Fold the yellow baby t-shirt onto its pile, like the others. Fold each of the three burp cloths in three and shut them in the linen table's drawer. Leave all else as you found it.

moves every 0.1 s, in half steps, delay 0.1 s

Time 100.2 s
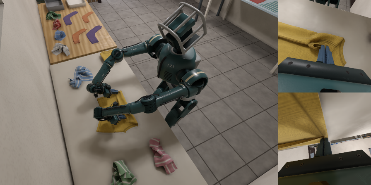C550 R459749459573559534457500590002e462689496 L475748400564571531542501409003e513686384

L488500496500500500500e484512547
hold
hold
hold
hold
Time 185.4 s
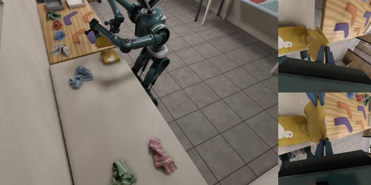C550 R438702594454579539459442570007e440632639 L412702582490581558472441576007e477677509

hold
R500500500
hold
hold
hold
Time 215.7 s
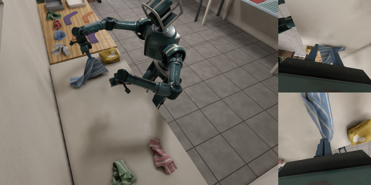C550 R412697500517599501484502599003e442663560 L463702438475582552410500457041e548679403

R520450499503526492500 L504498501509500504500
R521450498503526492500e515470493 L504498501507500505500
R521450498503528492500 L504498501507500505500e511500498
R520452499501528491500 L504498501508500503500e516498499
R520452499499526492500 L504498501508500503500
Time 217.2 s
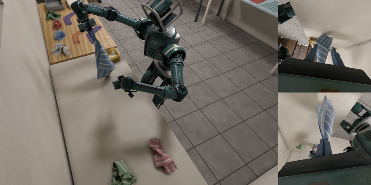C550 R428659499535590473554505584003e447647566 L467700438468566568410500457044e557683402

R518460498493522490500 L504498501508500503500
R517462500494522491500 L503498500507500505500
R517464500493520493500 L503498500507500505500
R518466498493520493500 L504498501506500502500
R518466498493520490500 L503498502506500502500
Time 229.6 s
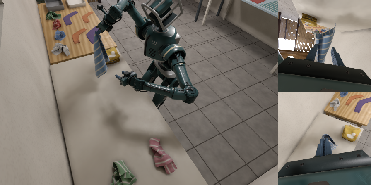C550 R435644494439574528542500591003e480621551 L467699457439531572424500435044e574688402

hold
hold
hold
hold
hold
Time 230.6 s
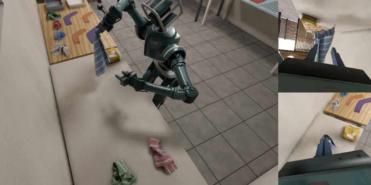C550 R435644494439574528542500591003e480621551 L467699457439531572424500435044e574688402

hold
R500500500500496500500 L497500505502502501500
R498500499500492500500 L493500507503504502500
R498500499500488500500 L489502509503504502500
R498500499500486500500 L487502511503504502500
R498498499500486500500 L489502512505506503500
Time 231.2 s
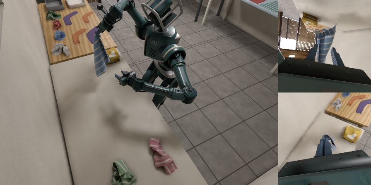C550 R435644494438574525537500593003e479620553 L465699458440529574422500437044e572689402

R497498498500484500500 L488502514506508502500
R497500498500484500500 L485502514506508502500
R496500499500484500500 L484502516505508503497
R496500499500482500500 L484502516505508503500
R497500498498480499500 L484502516507506505500
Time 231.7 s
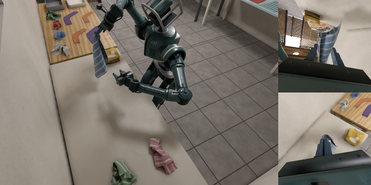C550 R434644494435574516523500597003e477619558 L462700462444524579418501442042e565692402

R497500498500480500500 L484502516507508505500
R497500500500480500500 L482504514507508505500
R497500498500480500500e494496525 L483502517508508503500
R496498499500480500500 L482502519506508502500e468528507
R497500498500480500500 L483502517505510503500e466534510
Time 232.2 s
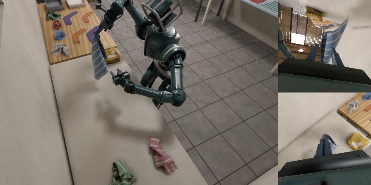C550 R433644493433574503505500600003e475618565 L457700466450517585414502449041e558697403

R497500498500480500500 L481504516507510505497
R496500499500480500500 L481504516507508505500
R496500499500480500500 L483504517507508505500
R497500498500480500500 L483502517508508503500e468528514
R497500498500480500500 L484502516506508502500e468532517
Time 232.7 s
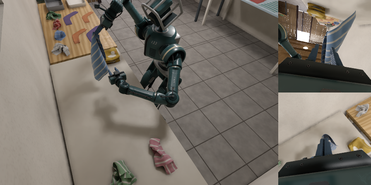C550 R432644493433574491486500599003e472619571 L452701471457510590410501456038e549704406

R496500499500482500500 L485502514505508503500e471528516
R497500498500482500500 L484502516505508503500e471524516
R497500498500484500500 L485502514505506503500e474522516
R497500498500484500500 L486504512505506503500e476522517
R497500500500486500500 L487502511505506503500e476520517
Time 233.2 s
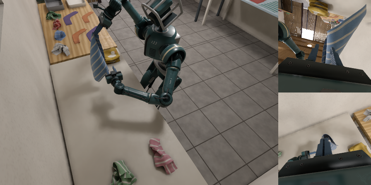C550 R431644492436574480469500595003e469620577 L448702475463505593407501463038e541711410

R498500499500486500500 L487502511503506502497e476520517
R498500499500488500500 L489502509503504502500e480518515
R498500499500490500500 L491502509504504501500e484514513
Le491508509
L499500502
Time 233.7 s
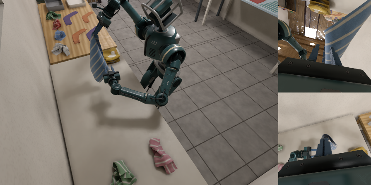C550 R430644492439574472458500591003e466622580 L445702478468500595405500468035e535716414

hold
hold
hold
hold
hold
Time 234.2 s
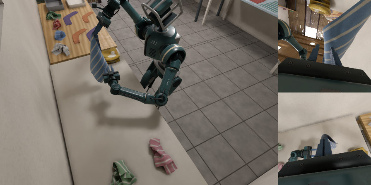C550 R430644492439574472458500591003e466622580 L445702478468500595405500468035e535717415

hold
hold
hold
R500500500500504500500
R500500500500508500500 L503500500e503508502
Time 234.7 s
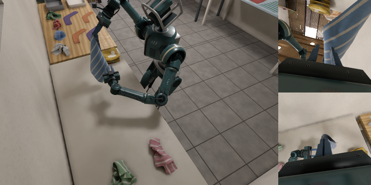C550 R430644492439574472458500591003e466622580 L445702478468500595405500468035e535717415

R500500500500512500500 L503500500497498500500e505512503
R500498500500514500500 L503500500497496500500e505510503
R500498500500516500500 L504500501498496499500
R500500500500516500500 L504500501498496499500
R501502498500518500500 L503500500
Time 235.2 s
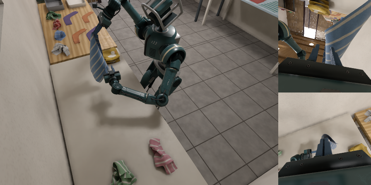C550 R430644492436574480470500595003e468620577 L446702478466501594406500466035e536718415

R500500500500520500500 L503500500497498498500
R500500500500520500500 L504500501497496498500
R500500500500520500500 L504500501496496499500
R500500500500520500500 L504500501497496500500
R500500500500520500500 L504500498498496499500
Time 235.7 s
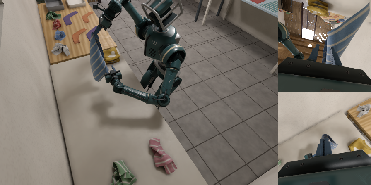C550 R430644492434574492488500599003e471619571 L447702478463505593407500463035e539717414

R500500500500520500500 L504500498498496499500
R501500498500520500500 L504500501497496498500
R500500500500520500500 L504500501497496498500
R500500500500518500500 L504500501
R500500500500516500500 L503500500497498500500
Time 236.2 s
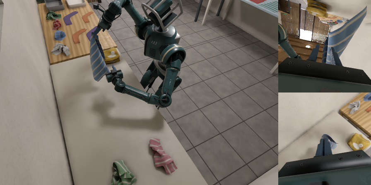C550 R430644492433574504506500600003e474619563 L448702478460507591409500459035e541716412

R500500500500514500500 L503500500497496500500
R500502500500512500500 L503500500
R499500502500512500500
R500500500
hold
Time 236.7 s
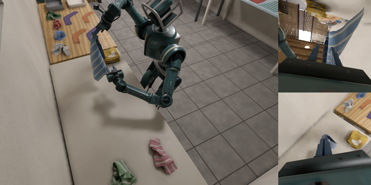C550 R430644492434574512518500598003e475620558 L448703478458508590409499458035e543716412

hold
hold
hold
hold
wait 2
R499500502500504500500 L503500502500498500500
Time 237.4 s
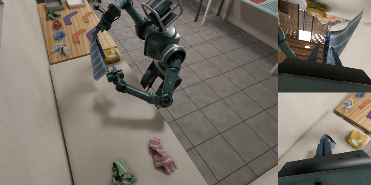C550 R430644492434574512518500598003e475620558 L448703478458508590409499458035e542716412

R499500502500506500500 L505500503500496500500
R500500500500506500500 L507502505500494500500
R501500498500506500500 L505502506500494500500
R501500498500508500500 L504502508503492500500
R500500500500510500500 L503502510503492500500
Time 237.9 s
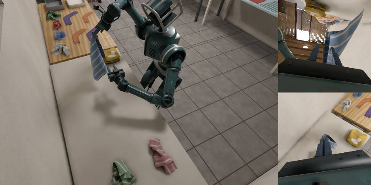C550 R430644492435575515523500597003e476620556 L450703479454508588411500454035e545716411

R500500500500510500500 L502502511502492501500
R500500500500510500500 L499502512502492501500
R500502500500510500500 L496502512502492501500
R500500500500510500500 L495500514502492501500
R500500500500510500500 L494500515502494501500
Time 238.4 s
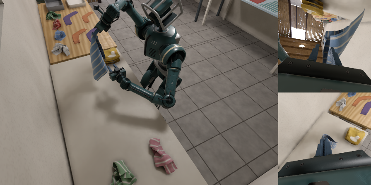C550 R430644492437575521532500595003e477621553 L449703483447506585415500447035e547717411

R500500500502510501500 L491500516503496500500
R500500500502510501500 L487502518500496500500
R500500500500510500500 L486502520500496500500
R499500502500510500500 L486500520502496501500
R499500502500508500500 L487500518
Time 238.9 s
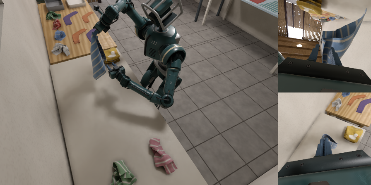C550 R430644492439574527541500591003e478623548 L447703487444505582417500444035e545717412

R500500500500506500500 L488500516500498500500e486492500
R501500498500506500500 L488500514500498500500
R500500500 L493500507500498500500
hold
hold
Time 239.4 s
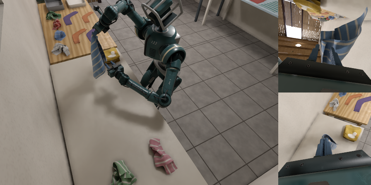C550 R430644492440574530545500589003e479624546 L444703491442504581419500442035e541716412

hold
hold
hold
hold
hold
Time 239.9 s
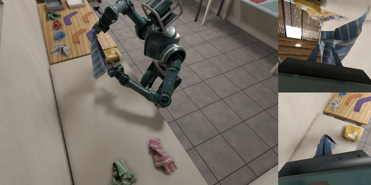C550 R430644492440574530545500589003e479624546 L444703491442504581419500442035e541716412

hold
hold
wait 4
L498500506
L494500513
L491500516
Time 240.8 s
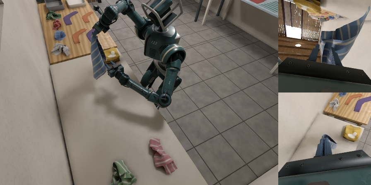C550 R430644492440574530545500589003e478624546 L444703491442504581419500442035e541716412

L490500517
L489500519
L488500521
L488500521
L488500521
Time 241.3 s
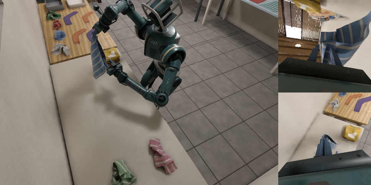C550 R430644492440574530545500589003e478624546 L441703496442504581419500442035e536716414

L488500521
L489500519
L491500516
L492500511
L495500507
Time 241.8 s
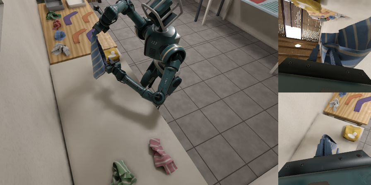C550 R430644492440574530545500589003e478624546 L438703501442504581419500442035e531716416

hold
hold
L500500500500500500487
hold
hold
hold
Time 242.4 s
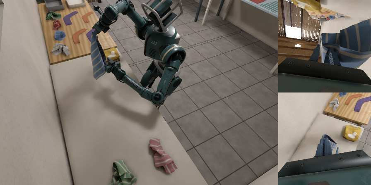C550 R430644492440574530545500589003e478624546 L437703502442504581419500442025e530715416

L500500500500500500489
hold
hold
hold
L499500502500500500494
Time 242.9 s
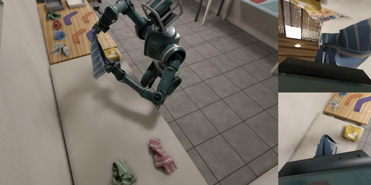C550 R430644492440574530545500589003e478624546 L437703502442504581419500442011e530715416

L499500502500500500494
hold
hold
hold
hold
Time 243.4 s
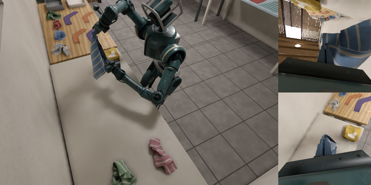C550 R430644492440574530545500589003e478624546 L437703502442504581419500442002e530715416

hold
hold
hold
hold
hold
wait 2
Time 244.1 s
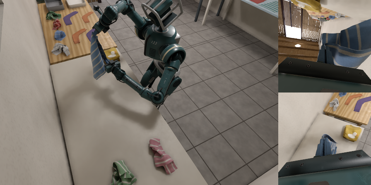C550 R430644492440574530545500589003e478624546 L437703502442504581419500442002e530715416

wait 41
L499500502
hold
hold
hold
hold
R498500503497502498500 L502498494497500498500
R493498507495504494500 L505498486492500494500e503468482
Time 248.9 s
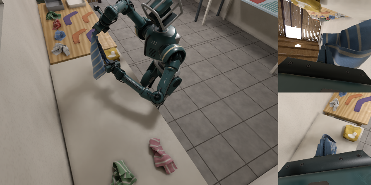C550 R430644492440574530545500589003e478624546 L437703502442504581419500442002e530715417

R491498509491504491500 L504496481490502493500e504462481
R490498510491506491500 L504496481489502495500e503466485
R490498510490506490500 L505494479487502494500e502466487
R489498509490506490500 L506494477486502492500e506466485
R487498511488506489500 L504492473484500491500
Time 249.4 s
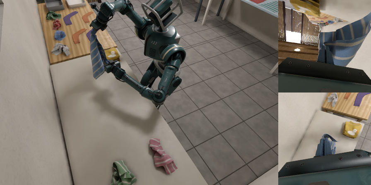C550 R428643494447581527549503587003e476625548 L438702498444515581418499443002e531707412

R488500514489508487500 L504492473485502490500
R488502514488508486500 L504490473485502490500
R486502512486508488500 L504490471483502490500
R486502512486508488500 L506488470483502490500
R488504514488508486500 L505486472483502490500
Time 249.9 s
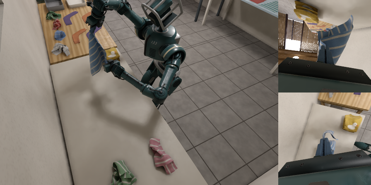C550 R425643498458589520555507583003e472626550 L439700490447531579417498444002e532697409

R486506512486508485500 L505484469481502489500
R486506512485508487500 L503484468481502489500
R488506514483508486500 L503482468481502489500
R489508512484510484500 L504482471479502488500
R487510511484510484500 L504480471479502488500
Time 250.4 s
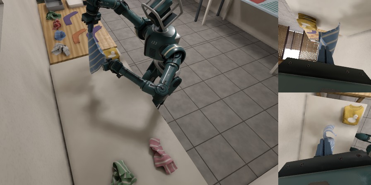C550 R421645501472595510562511578003e467628555 L440696482452549573416497446002e531688408

R487510511484510484500 L502480470479504488500
R489510512484510484500 L502478470479504488500
R487512511484508484500 L501476471479502488500e486454510
R489512509484508484500e484506526 L501476471479502488500
R490512510484510484500e483504527 L501476471479502488500
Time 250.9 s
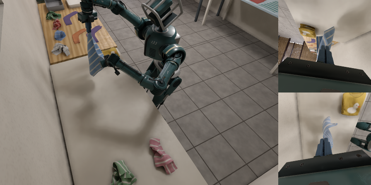C550 R418647504487599497570511570003e461631560 L441690474461568562414497449002e527677410

R491514509484510484500e480508528 L500476473479502488500
R490516507484510484500e479514529 L500474473479502488500
R491516506484508484500e480516528 L499474474479502488500
R493516507483508486500 L500474476481502489500
R494516505485510487500 L499474477481502489500
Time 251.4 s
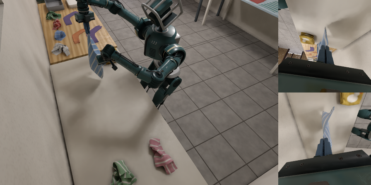C550 R416651506501599483578510562003e456633567 L441683466470582548413497451002e522667415

R494516505486510485500 L498472479481502489500
R493516503486508485500 L497472480481502489500
R493516503486508485500 L495474479481502489500
R496516502485508487500 L497476480483502490500
R497516500485508487500 L497474483483502490500
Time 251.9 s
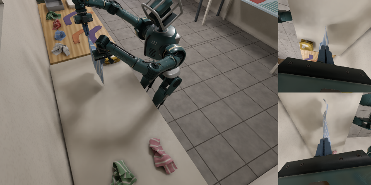C550 R414656507512594469584507554003e451638575 L440676460480592533411498454002e516657422

R497516500488508486500 L494474484483502490500
R496516499489506487500 L495478487484502491500
R496516499488506489500 L495478487486502492500
R498514499490506490500 L496478488486502492500
R498512499490506490500 L497480490486502492500
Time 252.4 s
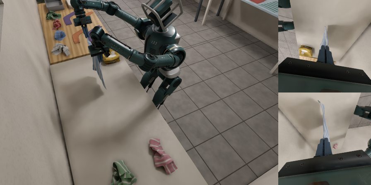C550 R413660507520588457588504548003e448643582 L439669456489597519410499456002e511650432

R500512497490506490500 L497482490487502494500
R497512498491506491500 L494484491490500493500
R498510499493504493500 L496484492490500493500
R500506500
hold
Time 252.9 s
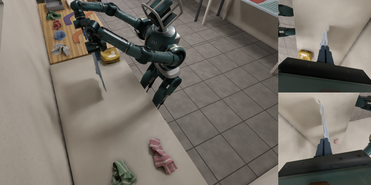C550 R412663507524582449590500543003e445647587 L438664453496600509410500457002e506645442

R501500498
hold
hold
hold
hold
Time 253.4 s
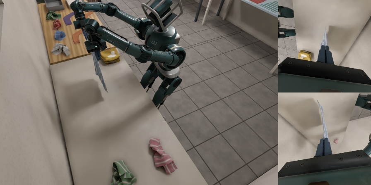C550 R412664507525582448590500543003e445647587 L438664453496600508410500457002e506645442

hold
hold
hold
hold
hold
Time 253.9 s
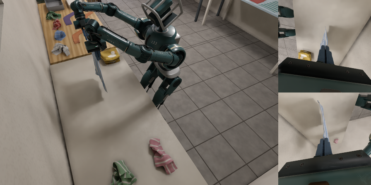C550 R412664507525582448590500543003e445647587 L438664453496600508410500457002e506645442

hold
hold
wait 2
R493502490499500502500 L493502490499500502500
R486504478498500503500 L486504478498500503500
R484508471499500504500 L484508474499500504500
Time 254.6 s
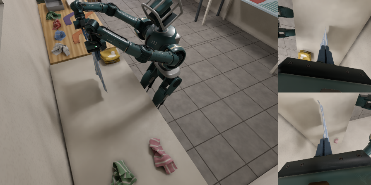C550 R412664506524582448590501543003e445647587 L437664452496600508410499457002e506645443

R485508472499502504500 L484510474498500506500
R487510474498502506500 L486510475497500505500
R486510475495500507500 L487510476497500505500
R487512476495500507500 L489512477498500506500
R491514479497500505500 L490514476497500508500
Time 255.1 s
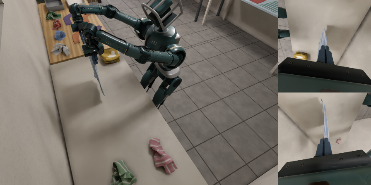C550 R408666499520582446590506543003e445648580 L433666446491599505410495457002e505646442

R494516481498500506500 L492516480497502508500
R493518485497500508500 L495518487495500507500
R495518489497502508500 L497518490495500507500e515504476
R499520494497502505500 L497520493498500506500e517504476
R504524501497500505500 L504524498498500506500
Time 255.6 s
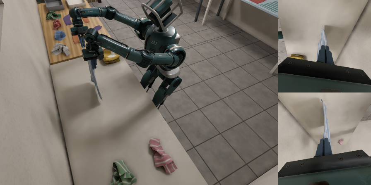C550 R406671494515581444590512542003e444650579 L431671441485599502410488458002e508649436

R508530506 L508530503
R514532508499500504500 L514532508498500503500
R520530509499500504500e502500538 L520530509499500504500
R524522512499500504500 L525524510499500504500
R527516514499500504500 L526516511498500503500
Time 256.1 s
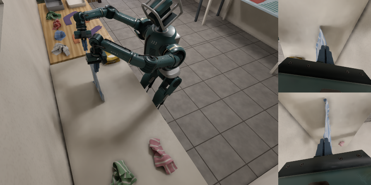C550 R409678495512581442589517542003e443652588 L434679442481598501411483458002e513652427

R530512516500500503500 L530514516
R534512517502500504500 L534512517499500502500
R537510517502500504500 L537510517500500503500
R537510517502500504500 L537512517500500503500
R534512517 L534514517499500502500
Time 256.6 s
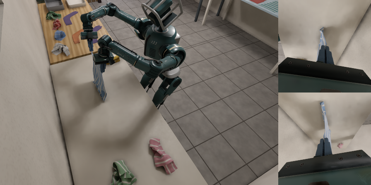C550 R417682500509582443589520542003e445651597 L443683446478598499411480458002e521655420

R534516517502500501500 L533516516e526500484
R533518516502502501500 L533518516
R533520516503502502500 L536520515
R533520516 L533520516
R533520516503500500500e509496521 L533522516
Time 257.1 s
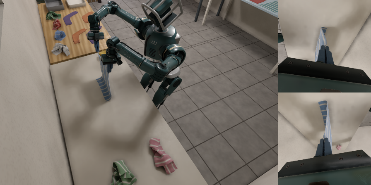C550 R427687504506583444589521541003e447651605 L452687450477597499412479458002e527656415

R533522516503500500500 L533522516
R533522516 L533522516
R533522516503500502500 L533524516
R530524516 L531524515
R531524515503500500500 L531524515
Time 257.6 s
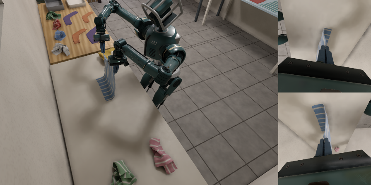C550 R436692508506584446588521542003e449651611 L461693455477597499412479458002e532659412

R531524515504500498500 L531524515501500498500
R531524515 L531524515501500496500
R530526514504500498500 L530526514501500496500
R528526515 L530526514502500497500e515504493
R528526515502500497500 L530526514502500497500
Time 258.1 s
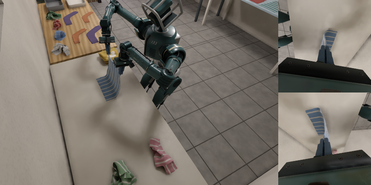C550 R444699512506586449589519542003e450652615 L470700459479598499411481458002e536661409

R530526514502502497500 L530526514502500497500
R528526512504502498500e504498508 L527526514501500496500
R528524512504500498500e505496506 L525526513501500496500
R527524514 L526526511502500497500
R525526513502500497500 L526526511502500497500
